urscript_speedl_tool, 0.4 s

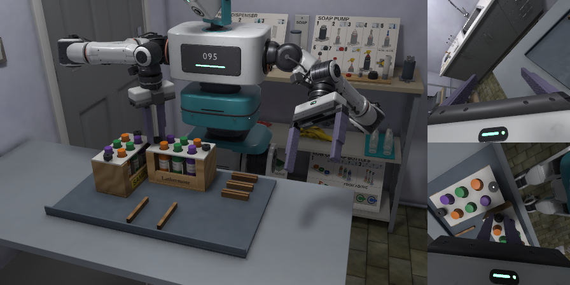R -189 559 1157, 0 100 0, 81 0 58, 29. L 216 487 862, -26 57 -78, -61 53 59, 128. Base. Camera 1541, -1 45 89, 100 2 0

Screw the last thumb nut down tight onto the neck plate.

speedl(in_tool([0.000, 0.000, 0.000, -0.01, 0.00, -0.04]), a=5) # right
rq_move(255) # right
speedl(in_tool([0.000, 0.000, 0.000, 0.00, 0.00, 0.00]), a=5) # left
rq_move(0) # left
set_base([0.000, 0.000, 0.000])
